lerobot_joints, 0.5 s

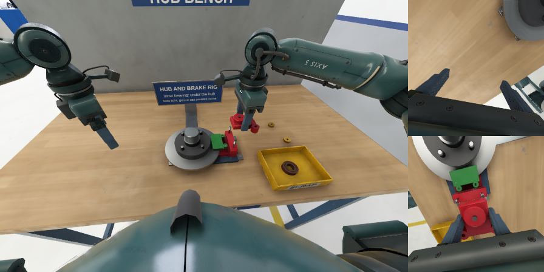R joints 97 42 -86 105 -83 97 -26, 442 -162 126, 1 0 -100, 100 1 1, 51. L joints 101 57 -87 112 101 -100 2, 410 245 142, 0 0 -100, -81 -58 0, 110. Torso joints 344. Base. Head -5 46. Camera 110 -7 413, 69 -6 -72, -9 -100 0
{"right_j1.pos": 97.4, "right_j2.pos": 41.5, "right_j3.pos": -85.6, "right_j4.pos": 105.1, "right_j5.pos": -82.8, "right_j6.pos": 97.5, "right_j7.pos": -26.5, "right_grip.pos": 47, "left_j1.pos": 101.5, "left_j2.pos": 57.4, "left_j3.pos": -86.8, "left_j4.pos": 112.4, "left_j5.pos": 100.9, "left_j6.pos": -99.6, "left_j7.pos": 1.8, "left_grip.pos": 100, "t1.pos": 344.3, "forward.pos": 0.0, "left.pos": 0.0, "turn_left.pos": 0.0, "pan.pos": -5.1, "tilt.pos": 46.0}

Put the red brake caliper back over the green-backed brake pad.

{"right_j1.pos": 97.0, "right_j2.pos": 33.0, "right_j3.pos": -87.1, "right_j4.pos": 105.0, "right_j5.pos": -83.1, "right_j6.pos": 94.8, "right_j7.pos": -18.2, "right_grip.pos": 36, "left_j1.pos": 101.5, "left_j2.pos": 57.4, "left_j3.pos": -86.8, "left_j4.pos": 112.4, "left_j5.pos": 101.0, "left_j6.pos": -99.6, "left_j7.pos": 1.8, "left_grip.pos": 100, "t1.pos": 344.0, "forward.pos": 0.0, "left.pos": -0.2, "turn_left.pos": 0.0, "pan.pos": -5.1, "tilt.pos": 46.0}
